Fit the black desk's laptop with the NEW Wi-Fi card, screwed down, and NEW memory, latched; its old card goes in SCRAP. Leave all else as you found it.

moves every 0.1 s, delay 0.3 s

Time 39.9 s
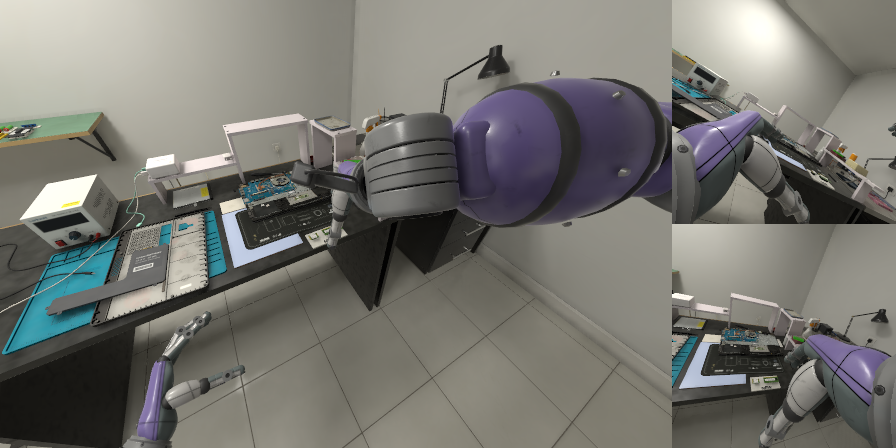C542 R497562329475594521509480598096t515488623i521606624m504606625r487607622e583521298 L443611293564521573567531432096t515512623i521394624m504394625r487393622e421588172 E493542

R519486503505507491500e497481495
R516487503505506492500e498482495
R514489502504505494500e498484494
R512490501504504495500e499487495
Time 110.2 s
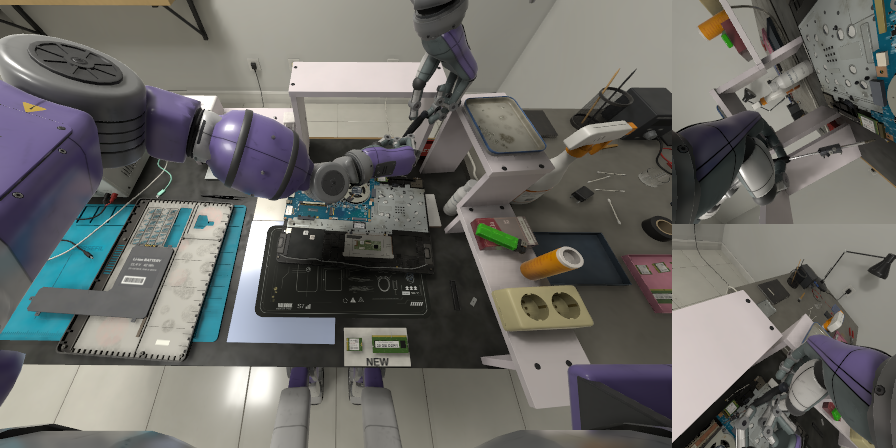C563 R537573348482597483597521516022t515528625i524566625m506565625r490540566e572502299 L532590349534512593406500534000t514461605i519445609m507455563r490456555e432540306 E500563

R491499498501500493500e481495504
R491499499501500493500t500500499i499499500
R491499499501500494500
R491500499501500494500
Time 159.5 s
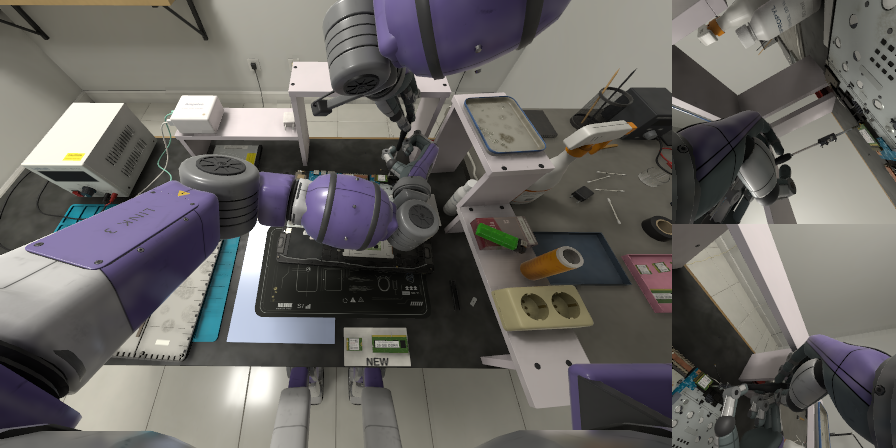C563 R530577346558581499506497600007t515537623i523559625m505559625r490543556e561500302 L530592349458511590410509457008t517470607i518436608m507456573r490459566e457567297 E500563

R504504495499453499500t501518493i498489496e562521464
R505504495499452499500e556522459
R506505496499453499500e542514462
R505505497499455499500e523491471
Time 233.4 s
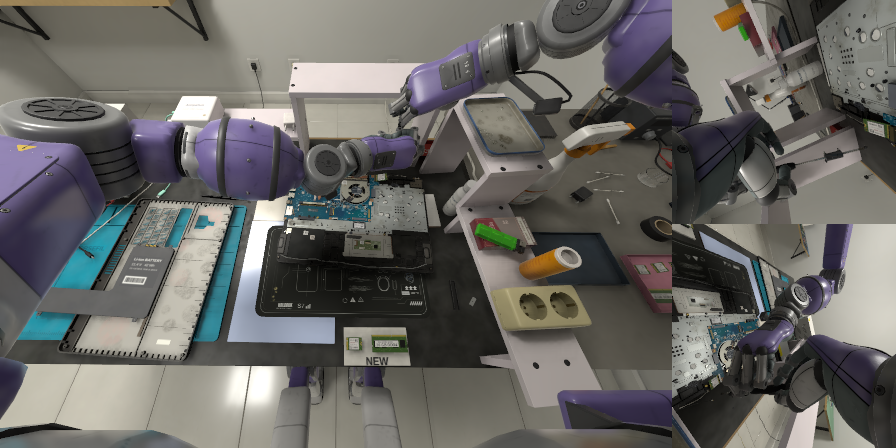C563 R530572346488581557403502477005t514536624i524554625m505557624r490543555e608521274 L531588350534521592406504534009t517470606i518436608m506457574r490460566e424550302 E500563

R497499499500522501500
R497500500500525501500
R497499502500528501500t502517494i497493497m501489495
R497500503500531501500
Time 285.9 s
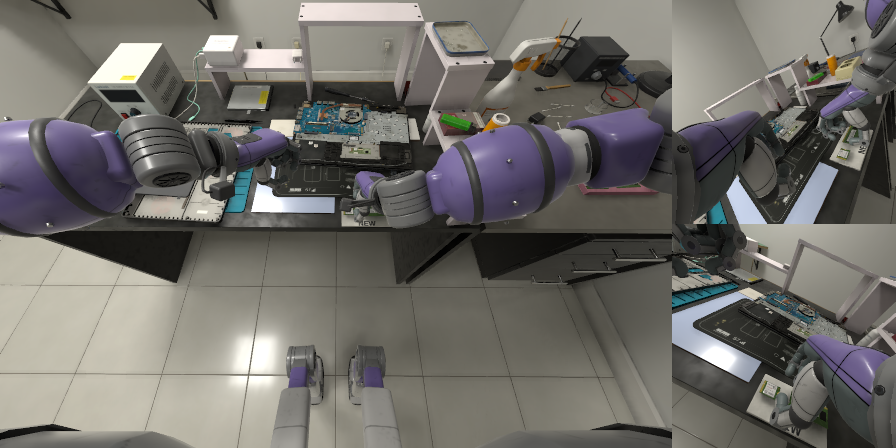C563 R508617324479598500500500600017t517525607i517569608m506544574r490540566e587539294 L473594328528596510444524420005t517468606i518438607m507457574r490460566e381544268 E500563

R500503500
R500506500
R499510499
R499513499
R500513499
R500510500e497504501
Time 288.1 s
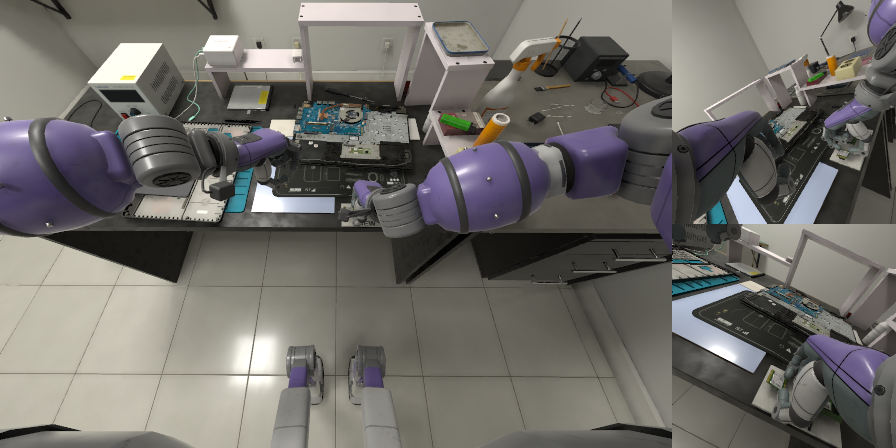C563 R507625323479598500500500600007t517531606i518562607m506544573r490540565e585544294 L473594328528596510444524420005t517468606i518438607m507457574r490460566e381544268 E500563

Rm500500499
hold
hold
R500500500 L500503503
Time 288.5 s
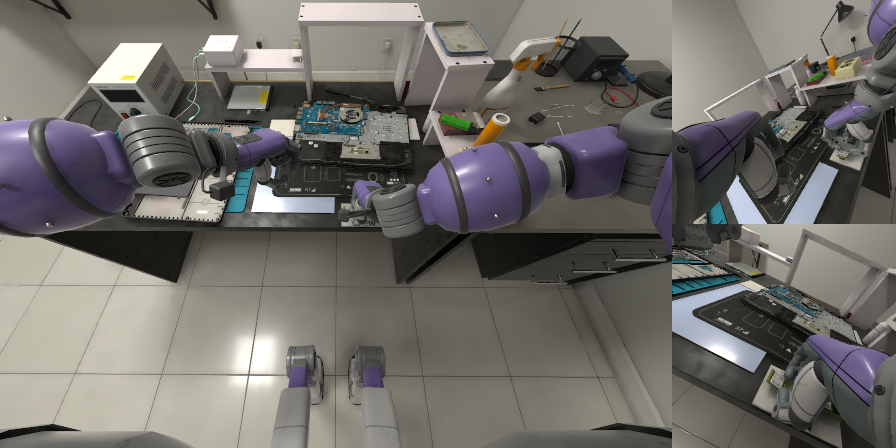C563 R507625323479598500500500600007t518531606i518562607m506544570r490541562e585544294 L473593328528596510444524420005t517468606i518438607m507457574r490460566e381544268 E500563

R500499500 L501506507
R500497500 L502511513
R500495500 L503514517
R500492500 L503515519
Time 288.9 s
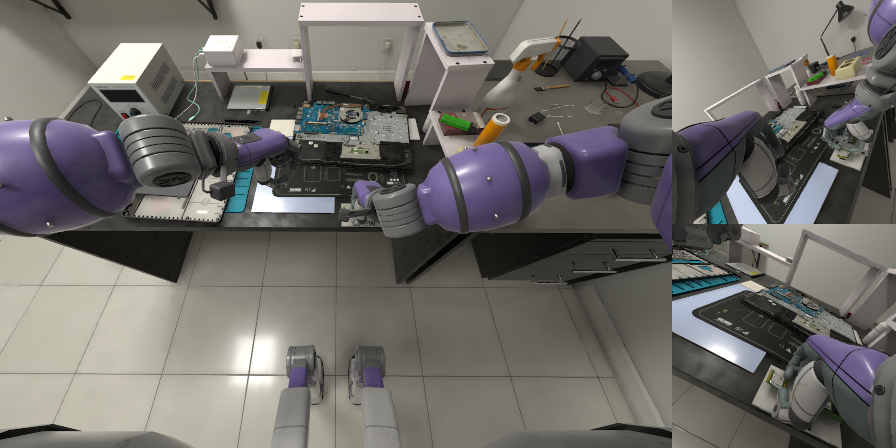C563 R507625323479598500500500600007t518531606i518562608m506544570r490541562e585544294 L473594328528596510444524420005t517468606i518438607m507457574r490460566e381544268 E500563

R499486500 L503516520
R500478501e502484502 L503516519500499500500
R502473502500501499500 L503515518
R508473507500501494500 L502512514
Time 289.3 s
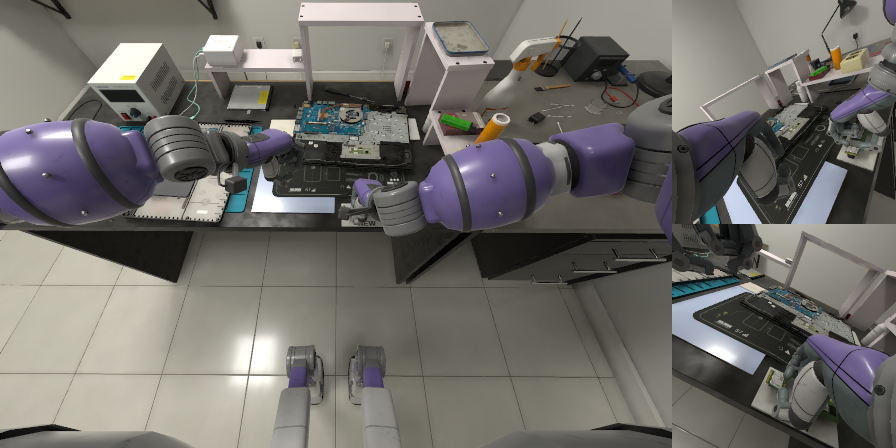C563 R507622323479598500500500600007t518531606i518562608m506544570r490541562e585542294 L474600335528596510444524420005t517468606i518438607m507457574r490460566e384547272 E500563

R516477515499501488500 L501508510
R524483523498501481500
R529489528498501476500e483472511
R532491531498502474500e478475512
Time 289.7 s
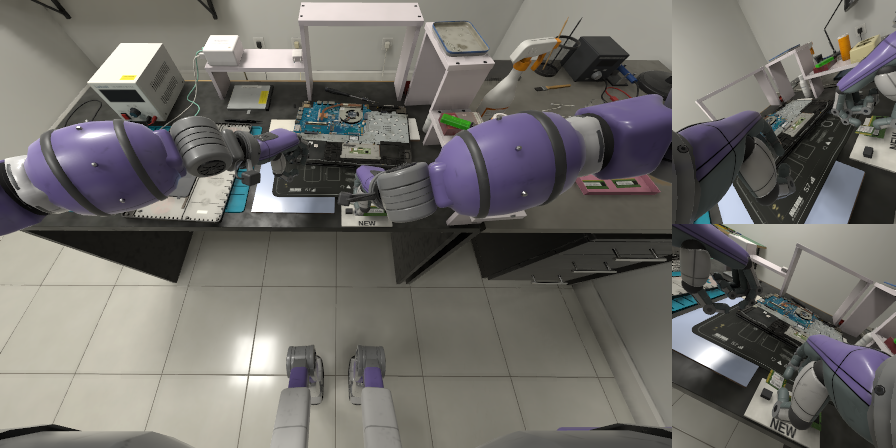C563 R509612325483599500501500600007t518531606i518562608m506544570r490541562e586535295 L476606342527596509445524420005t517468606i518438607m507457574r490460566e389550276 E500563

R531492530498502475500e480481510
R525494523499501480500
R516496514499501487500
R508498508500501493500 L500500500
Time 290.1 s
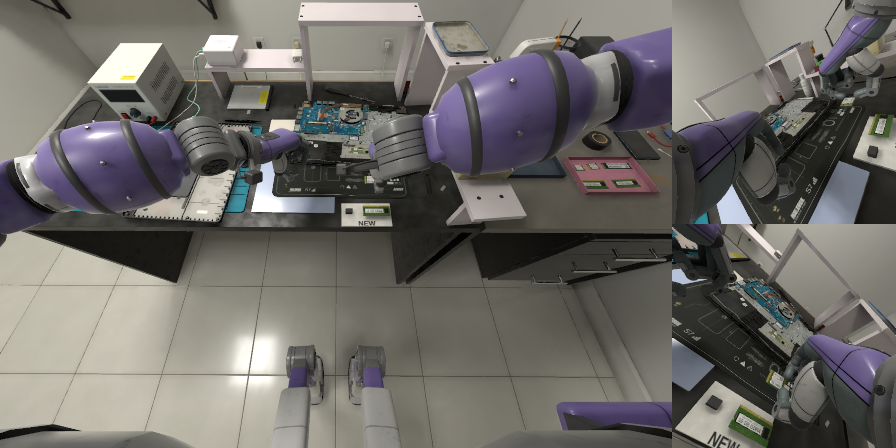C563 R522606336516599497504502600007t518531606i518562608m506544570r490541562e581523299 L476607344528596510445524420005t517468606i518438607m507457574r490460566e389551277 E500563

hold
hold
hold
Rm499499503r500500504
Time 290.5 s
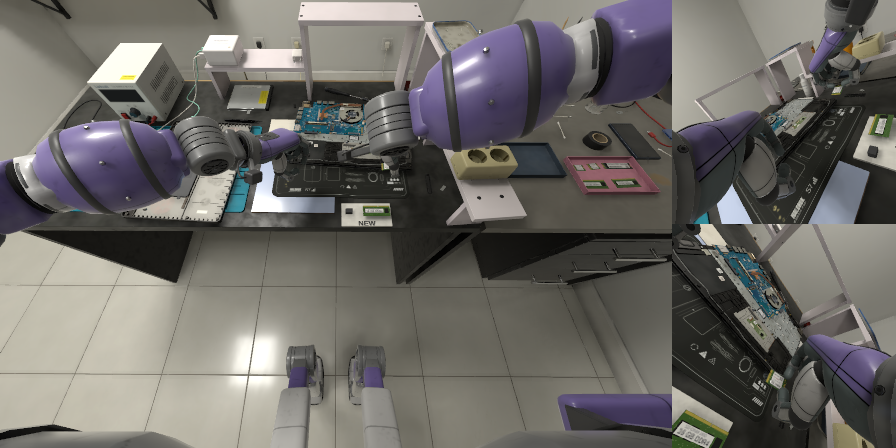C563 R531604343536593495506503600007t518531606i518562608m506544570r490541562e575520301 L476607344528596510445524420005t517468606i518438607m507457574r490460566e389551277 E500563

R500500500m500501505
Rm499501505r499500505
Rm500501505r499500505
Rm499501505r499501505
Rm500502505r499501505
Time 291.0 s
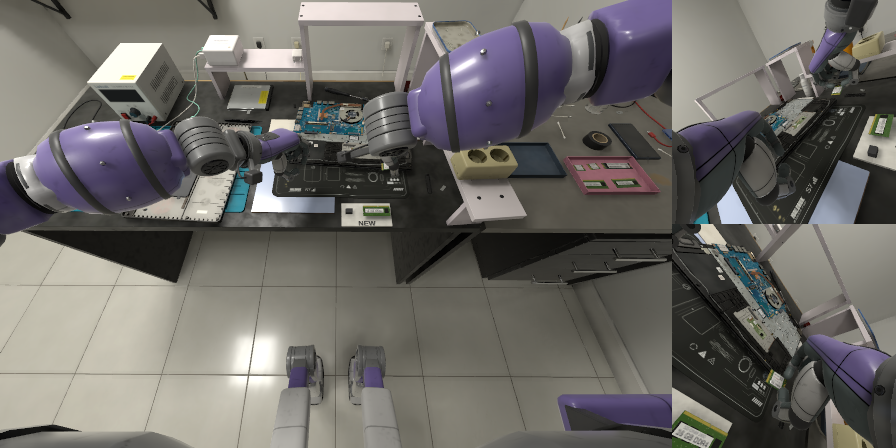C563 R531604343536593496506502600006t518531606i518562608m506543572r490541565e575520301 L476607344528596510445524420005t517468606i518438607m507457574r490460566e389551277 E500563

Rm500502505r499501505
Rm500502505r499501505
Rm500502505r500502505
Rm500503505r500502505
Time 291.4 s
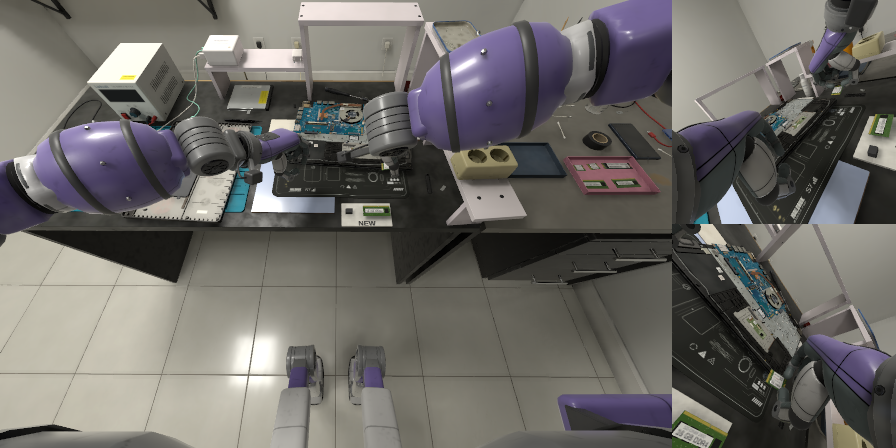C563 R531604343536593496506502600007t518531606i518562608m505545579r489542571e575520301 L476607344528596510445524420005t517468606i518438607m507457574r490460566e389551277 E500563

Rm500503505r500502505
Rm499503505r500502505
Rm500496500r501496500
Rm500497501r501498501
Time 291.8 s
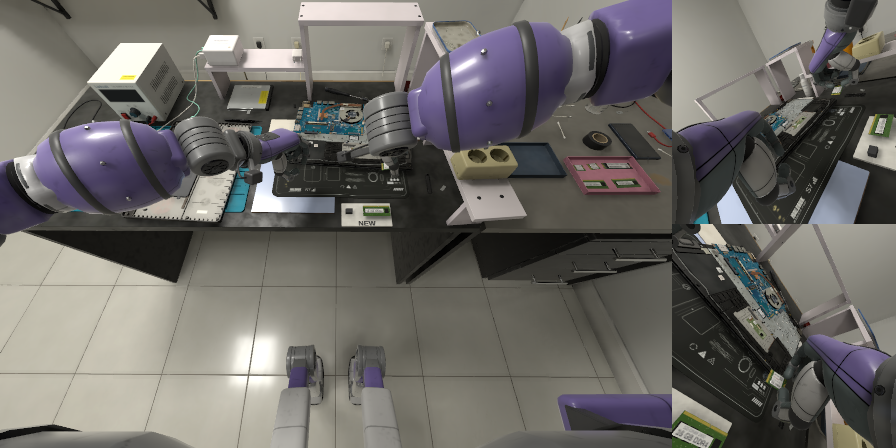C563 R531604343536593496506502600008t518531606i518562608m506547585r488543578e575520301 L476607344528596510445524420005t517468606i518438607m507457574r490460566e389551277 E500563

Rm500504505r500503505
Rm500504505r500503505
Rm500504505r500503505
Rm500504505r500504505
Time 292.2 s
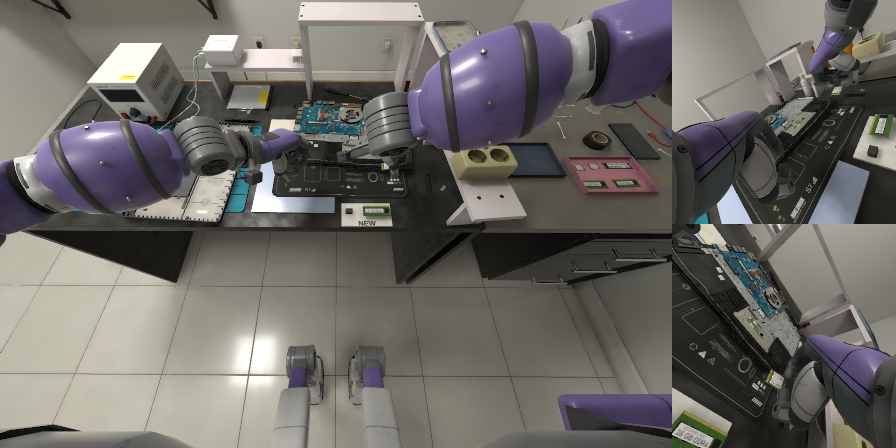C563 R531604343536593496506502600008t518531606i519562608m505546588r489542581e575520301 L476607344528596510445524420005t517468606i518438607m507457574r490460566e389551277 E500563

Rm499504505r500504505
Rm499505505r500504505
Rm500505505r500504505
Rm500505504r500505505
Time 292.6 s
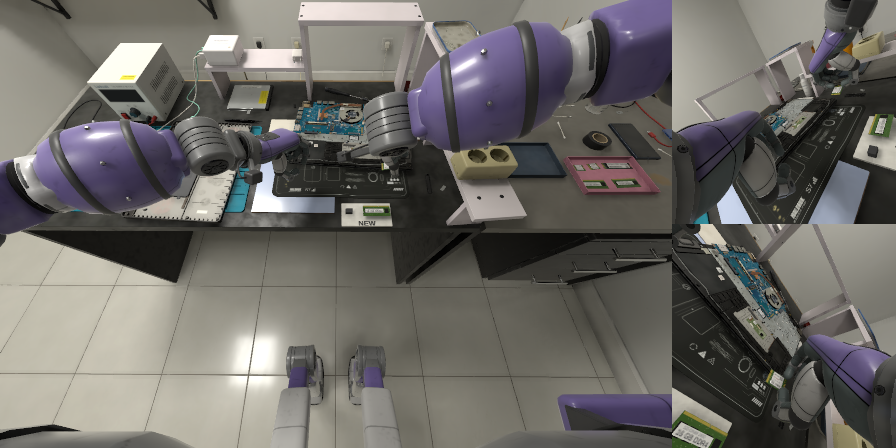C563 R531604343536593496506502600011t518531606i518562608m505552595r489546588e575520301 L476607344528596510445524420005t517468606i518438607m507457574r490460566e389551277 E500563

Rm500505504r500505504
Rm500506504r500505504
hold
Rm500496501r500496501
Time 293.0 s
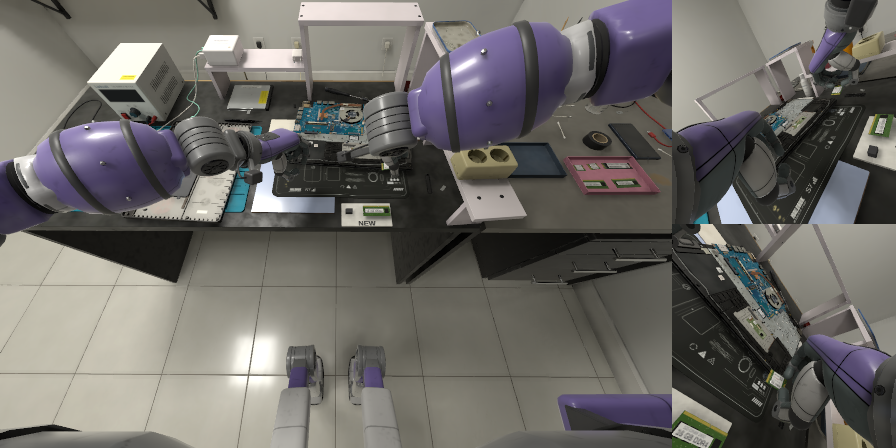C563 R531604343536593496506502600013t518531606i518562608m504557601r489551594e575520301 L476607344528596510445524420005t517468606i518438607m507457574r490460566e389551277 E500563

Rm500496501r500498501
Rm500506504r500506504
Rm501506504r500506504
Rm501507504r500506504
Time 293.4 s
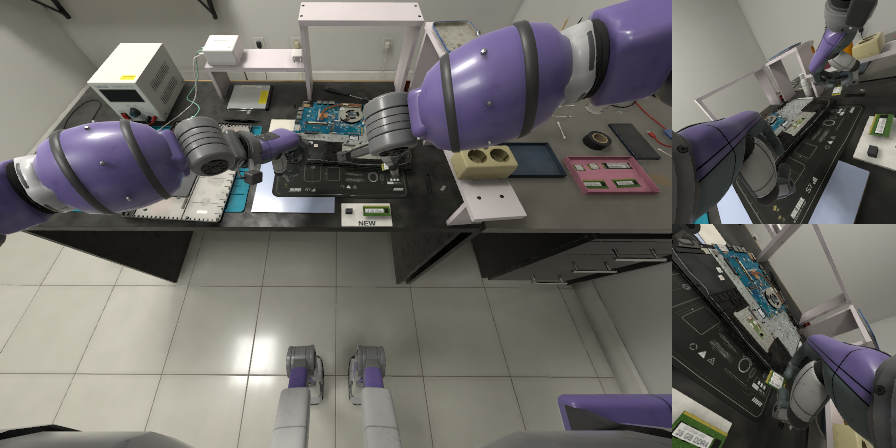C563 R531604343536593496506502600016t518532606i518562608m504562605r489556599e575520301 L476607344528596510445524420005t517468606i518438607m507457574r490460566e389551277 E500563

Rm500507503r500506503
Rm500507503r500506503
Rm500507503r500507503
Rm500507503r500507503
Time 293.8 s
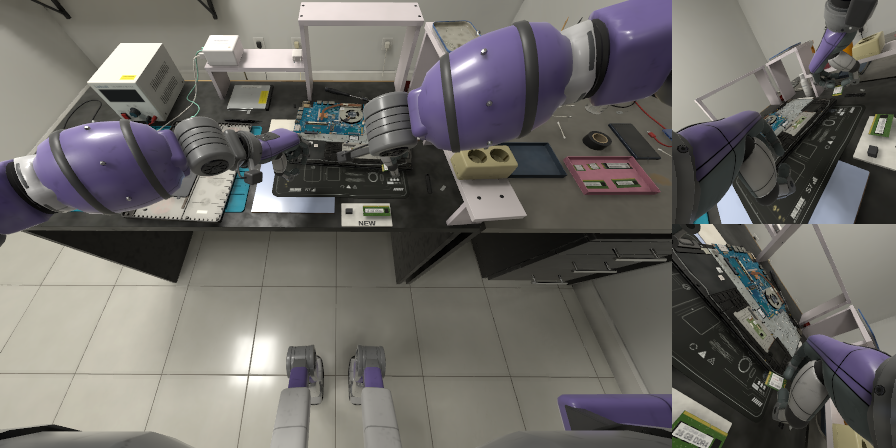C563 R531604343536593496506502600018t517531606i519561608m505567610r488560603e575520301 L476607344528596510445524420005t517468606i518438607m507457574r490460566e389551277 E500563

Rm500508502r500507503
Rm500508502r500506502
hold
hold
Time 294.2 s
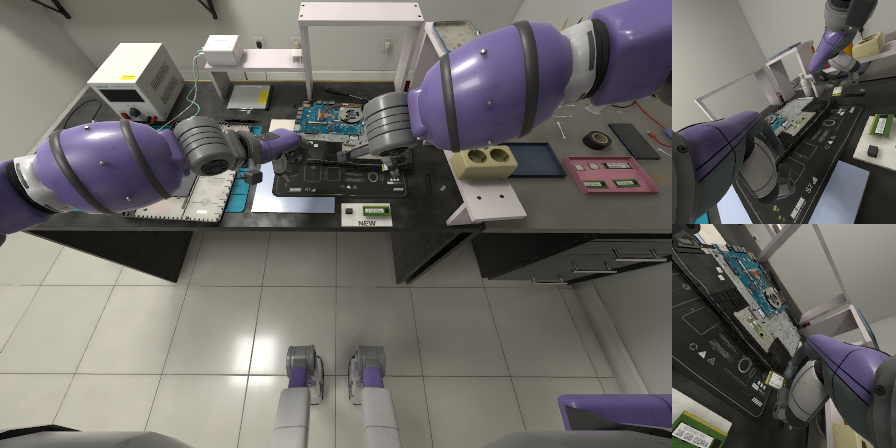C563 R531604343536593496506502600022t517532606i518562608m505576614r488568607e575520301 L476607344528596510445524420005t517468606i518438607m507457574r490460566e389551277 E500563

Rm499496502r498496502
Rm499496502r498496502
Rm499496502r498496502
Rm500496502r499496502
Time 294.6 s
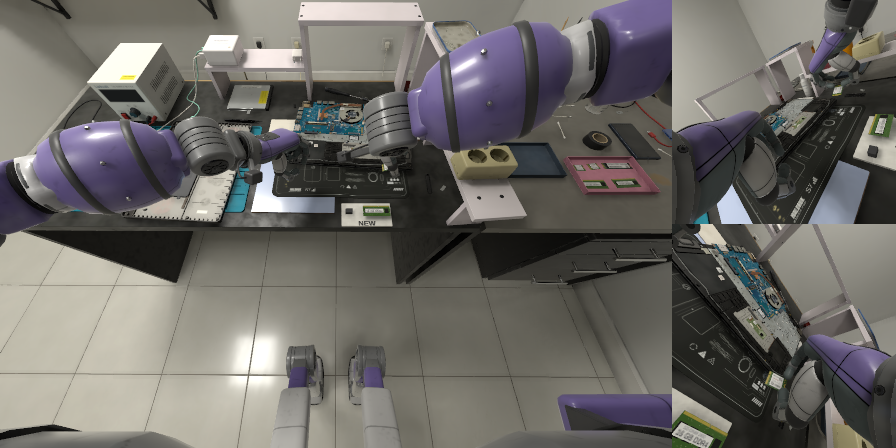C563 R531604343536593496506502600026t517531606i518561608m505583616r488574609e575520301 L476607344528596510445524420005t517468606i518438607m507457574r490460566e389551277 E500563

Rm500496502r500496502
Rm500496502r500496501
Rm500495501r500495500
Rm500494500r501494499
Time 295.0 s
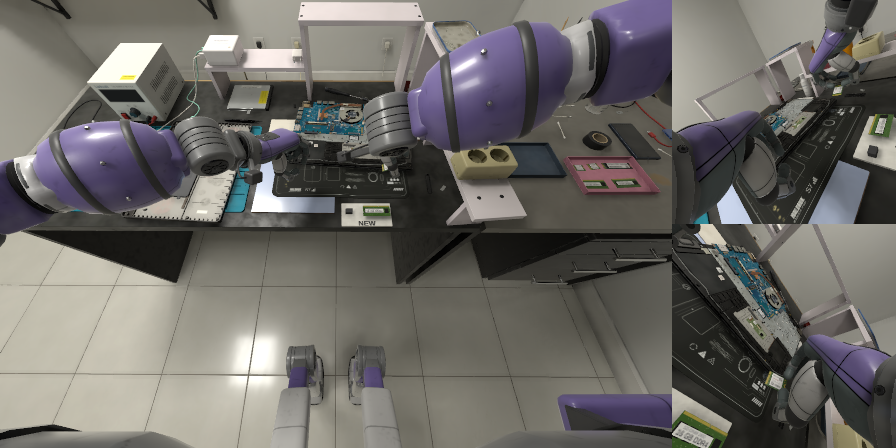C563 R531604343536593496506502600024t517531606i518561608m503578619r486569612e575520301 L476607344528596510445524420005t517468606i518438607m507457574r490460566e389551277 E500563

hold
hold
B503500500
B512500500
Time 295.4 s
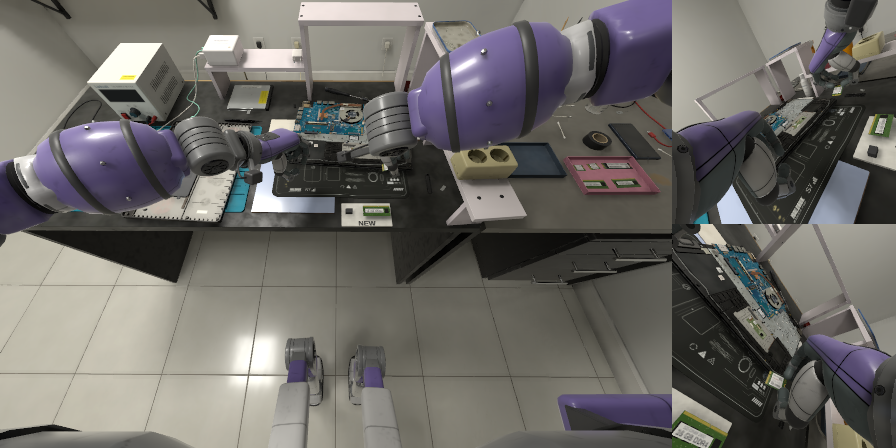C563 R531604343536593496506502600020t517532606i518562608m503573620r486563612e575520301 L476607344528596510445524420005t517468606i518438607m507457574r490460566e389551277 E500563

B524500499
B535500499
B545501499
B554501499
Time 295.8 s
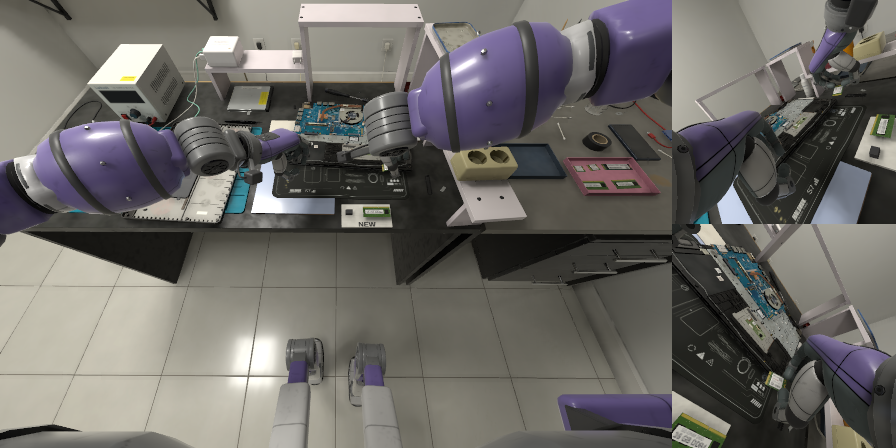C563 R531604343536593496506502600020t517531606i518561608m503570620r487561612e575520302 L476606344528596510445524420005t517468606i518438607m507457574r490460566e389551278 E500563

B559501498
B564501498
B565500498
B563500499
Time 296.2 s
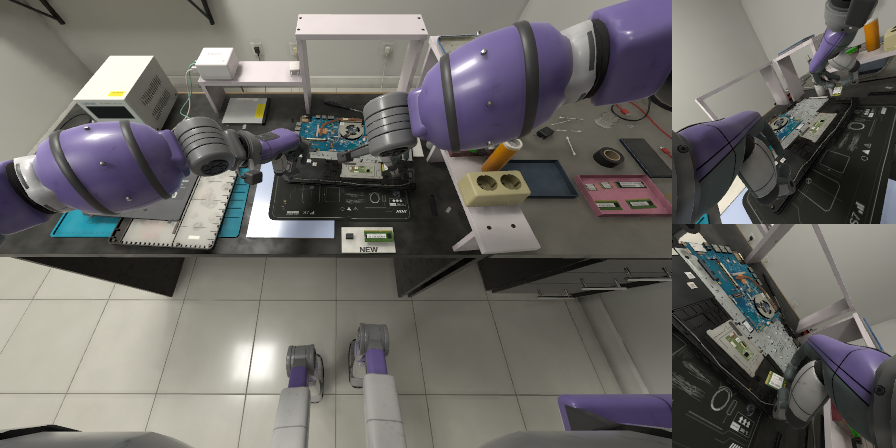C563 R531604343536593496506502600019t517532606i518562608m503570620r487561612e575520302 L476607344528596510445524420005t517468606i518438607m507457574r490460566e389551277 E500563

B558501499
B553501498
B544500498
B533500499
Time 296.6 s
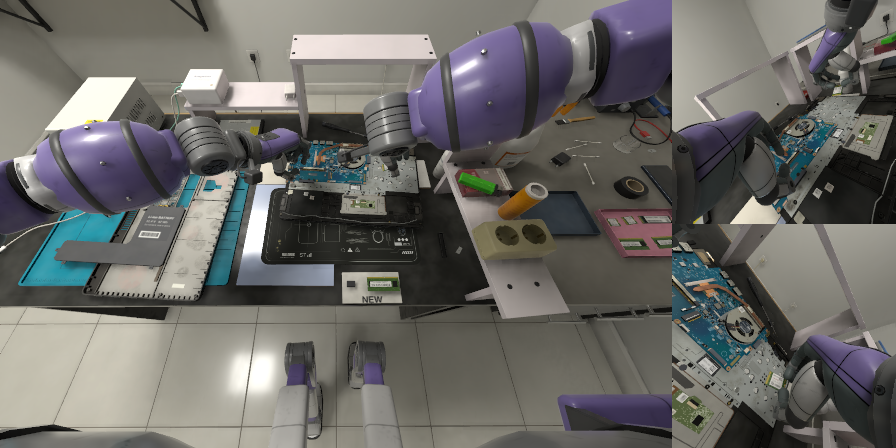C563 R531604343536593495506503600020t517531606i518562608m503570620r487561612e575520300 L476607343527596509445524420005t517468606i518438607m507457574r490460566e389551276 E500563

B522500500
B509500500
hold
hold
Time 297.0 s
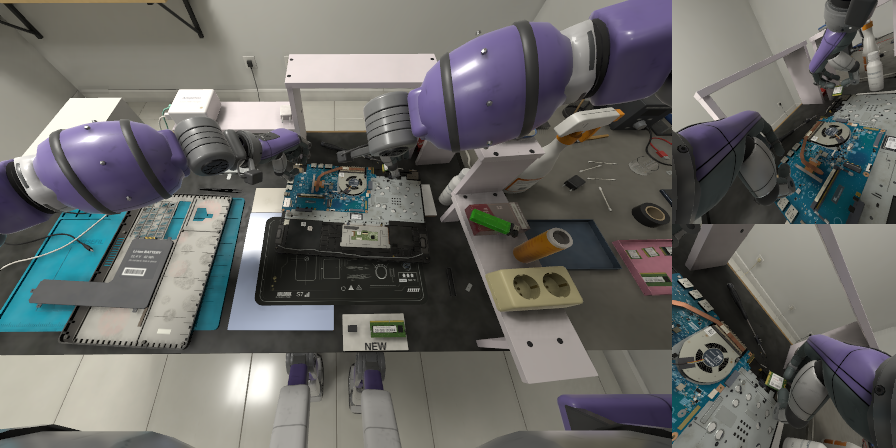C563 R531604343536593495506503600020t517531606i518561608m503570620r487561612e575520301 L476607343528596509445524420005t517468606i518438607m507457574r490460566e389551276 E500563

hold
hold
hold
hold
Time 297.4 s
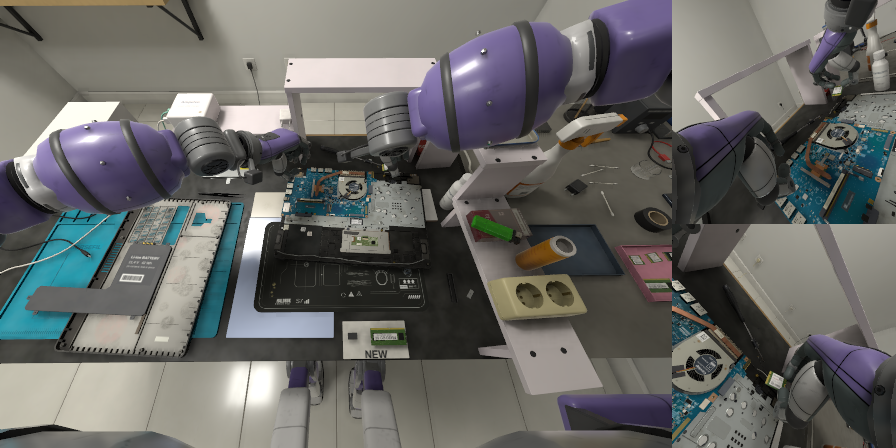C563 R531604343536593495506502600019t517532606i518562608m503570620r487561612e575520301 L476607344528596510445524420005t517468606i518438607m507457574r490460566e389551277 E500563

Rm501496501r500496501
Rm500496501r500494499
Rm501492497r501494498
Rm500492497r501494497
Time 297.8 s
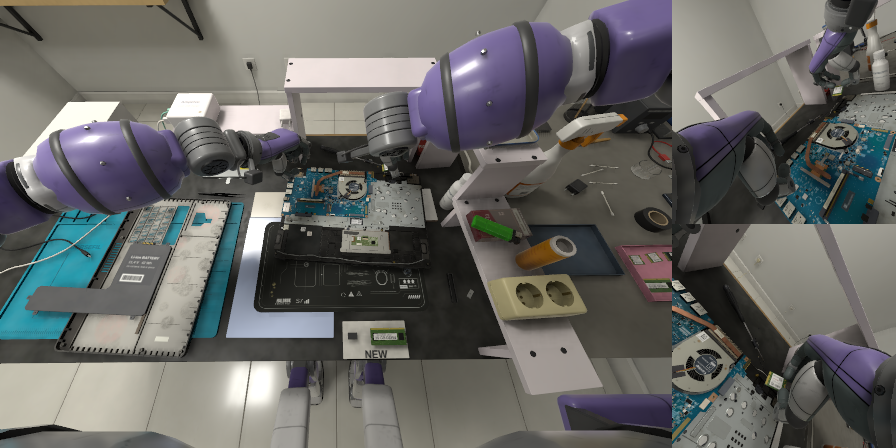C563 R531604343536593496506502600020t517531606i518561608m503570620r487561612e575520301 L476607344528596510445524420005t517468606i518438607m507457574r490460566e389551277 E500563

Rm501492496r501494498
Rm500492496r501494498
Rm501493496r501495498
Rm501493496r501494497
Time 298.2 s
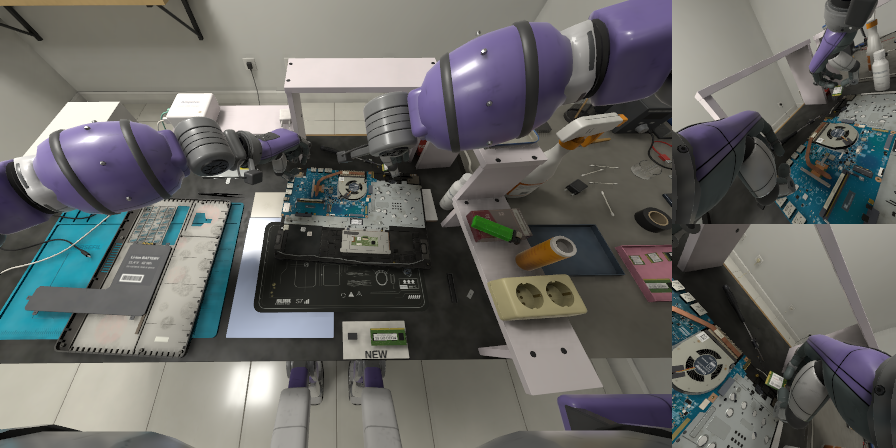C563 R531604343536593496506502600015t517532607i518562608m504562618r488553610e575520301 L476607344528596510445524420005t517468606i518438607m507457574r490460566e389551277 E500563

hold
hold
hold
hold
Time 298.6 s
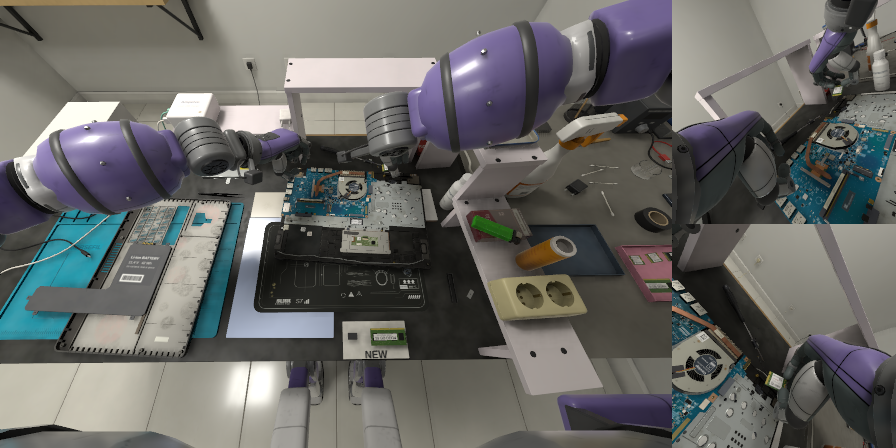C563 R531604343536593496506502600011t517531606i519561608m505553614r489545607e575520301 L476607344528596510445524420005t517468606i518438607m507457574r490460566e389551277 E500563

R500500499
hold
hold
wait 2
R501504503501501501500 L500504500
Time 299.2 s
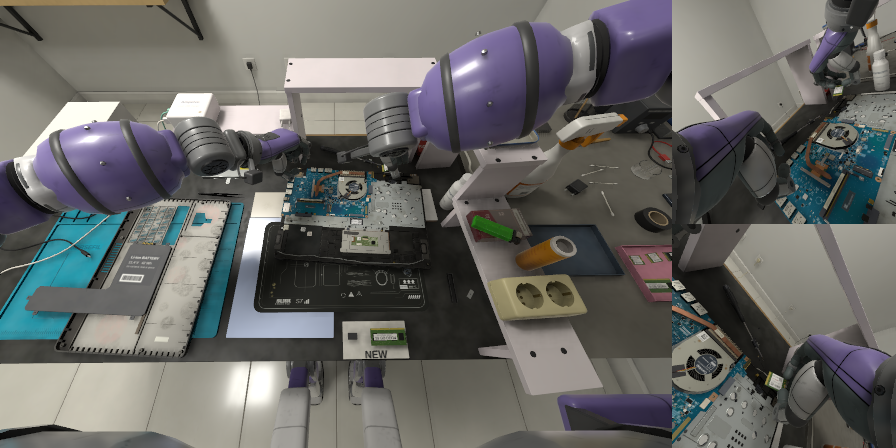C563 R531604343536593496506502600011t517530606i519561608m505552613r489544606e575520301 L476607344528596510445524420005t517468606i518438607m507457574r490460566e389551277 E500563

R501509506501502502500 L500509500
R501516510502503504500 L499516501
R501520513503504505500 L499521502
R503523514504504506500 L499524501
R502521512503503505500 L500522501
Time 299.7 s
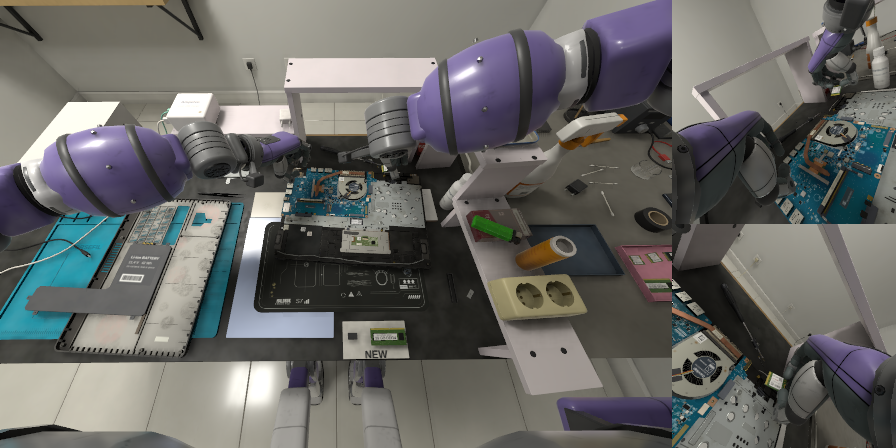C563 R531607345534594496508501600011t517530606i519561608m505552613r489544606e575522301 L476609344527596510445524420005t517468606i518438607m507457574r490460566e390552277 E500563

R502517507502502503500e497509501 L499519501
R501512503e497505501 L499514500
R501507501 L500510500
R500504501 L499511500
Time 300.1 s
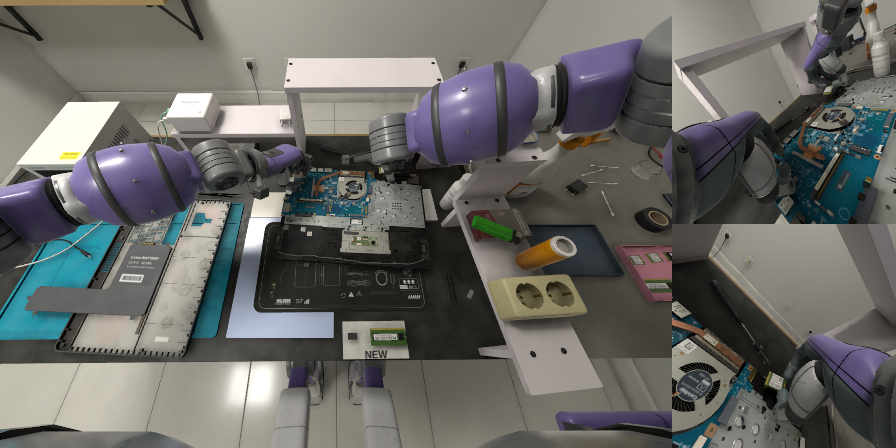C563 R531616350527596498513498599011t517530606i519561608m505552613r489544606e575529301 L475619344528596510445524420005t517468606i518438607m507457574r490460566e392556277 E500563

R500503501 L498510500
Lt498503502
hold
Lt497504502
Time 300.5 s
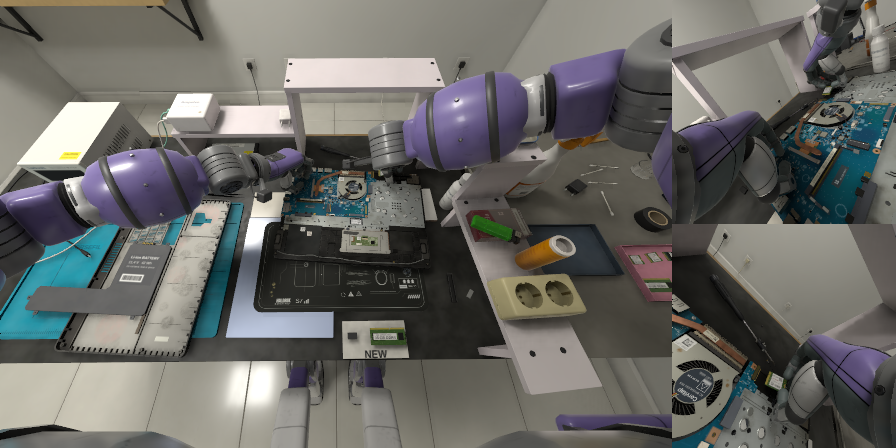C563 R532619351526596499514497599011t517530606i519561608m505552613r489544606e574531302 L476621345527596509445524420003t519466605i518438607m507457574r490460566e393558277 E500563

Lt496505502
hold
Lt495505502
Lt495506502
R499500500
R498500499 L497506500t495506502
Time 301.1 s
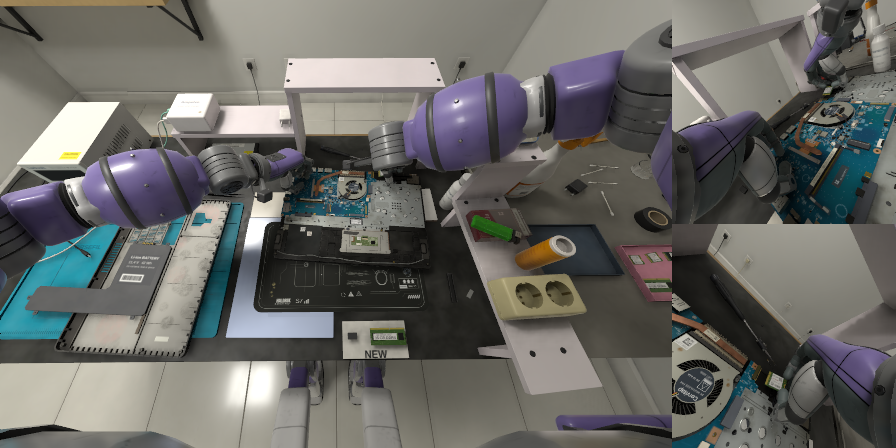C563 R532619351526596499514497599011t517530606i519561608m505552613r489544606e574531302 L476622345527596509445524420003t519466606i518438607m507457574r490460566e393558277 E500563

R496501499500500501500 L498507500t495506502
R496502499 L498508500t495506502
R496502500 L498509500
R496501501 Lt495506501
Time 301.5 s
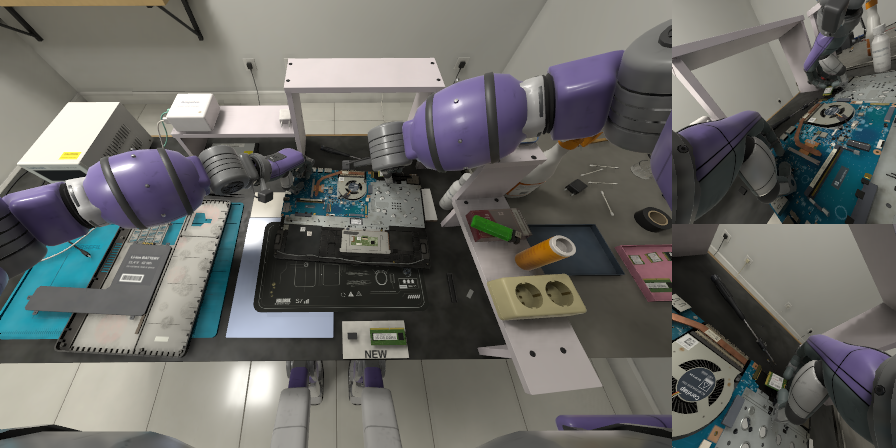C563 R531619350526596499514497599011t517530606i519561608m505552613r489544606e574531302 L476622345527596510445524420004t518467606i518438607m507457574r490460566e393559277 E500563

R496501501
R498501501
hold
Lt496504501
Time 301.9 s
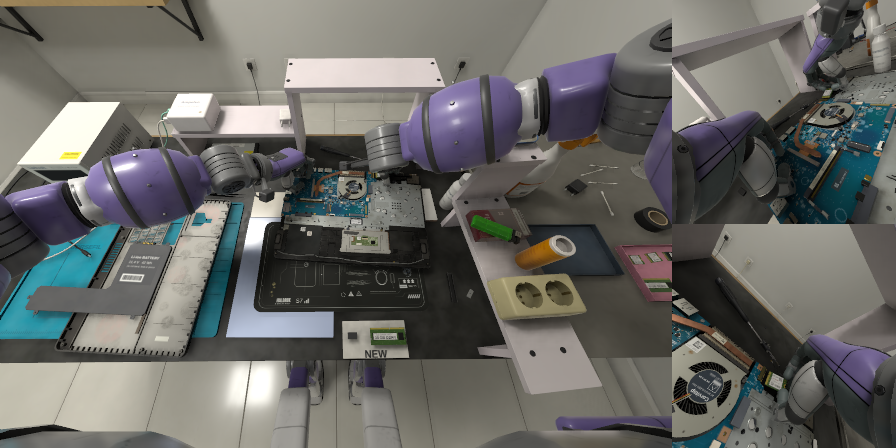C563 R530620350526597499514497599011t517530606i519561608m505552613r489544606e574532302 L477622345527596510445524420005t517468605i518438607m507457574r490460566e393559278 E500563

Lt497504501
Lt497503500
hold
Lt497504500
Lt497505501
hold
Lt497506501
hold
R499501502 Lt497506502
Lt497507502
hold
R500500500
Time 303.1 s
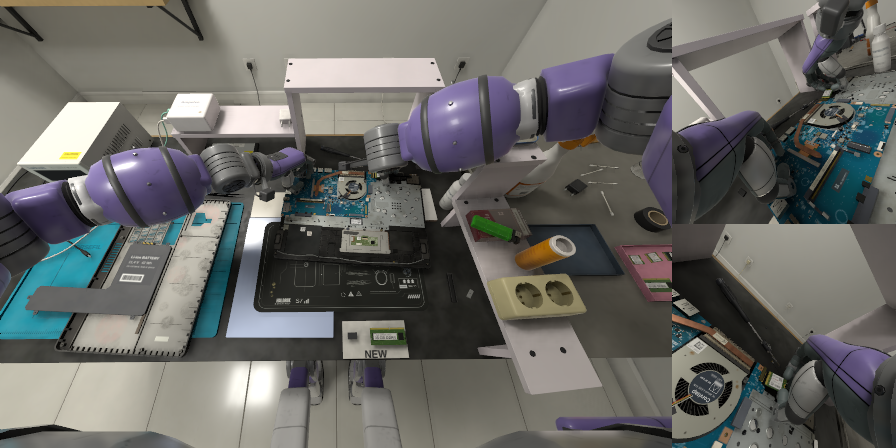C563 R529620350526597499514497599011t517530606i519561608m505552613r489544606e573532302 L477621345527596509445523420006t517469603i518438607m507457574r490460566e394559278 E500563

Lt498506502
hold
hold
hold
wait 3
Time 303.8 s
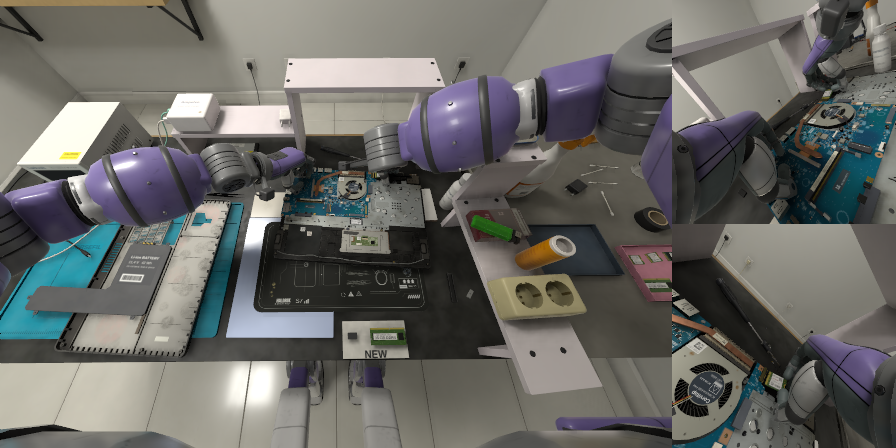C563 R529620350526597499514497599011t517530606i519561608m505552613r489544606e573532302 L477621345527596509445523420007t518470603i518438607m507457574r490460566e394558278 E500563

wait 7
Lt498506502
hold
R499500501
R498501501 Lt499506502
R497501501
R497501501
R497501501
hold
R497501501
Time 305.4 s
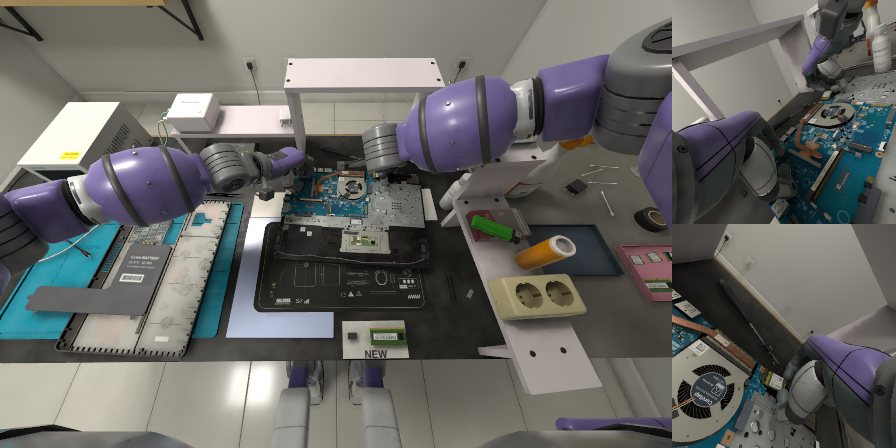C563 R529620350526597499514497599012t517530606i519561608m505552613r489544606e573532303 L477621345527596509445523420007t518470603i518438607m507457574r490460566e394558278 E500563

R495502501
hold
Rm500494497r500495497
hold
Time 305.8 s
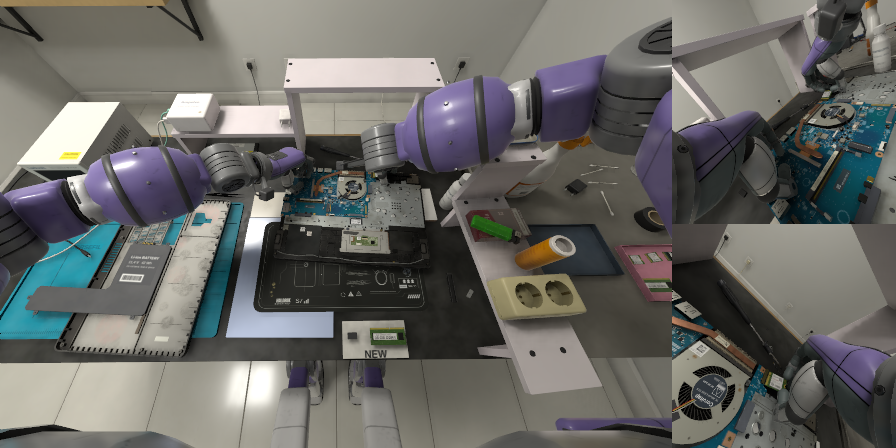C563 R528620351526597499514497599012t517530606i519561608m505552613r489544606e572533303 L476621345527596509445523420007t518470603i518438607m507457574r490460566e393558278 E500563

Rm500494497r500495497
Rm500495497r501496498
Rm500495497
Rm500495497
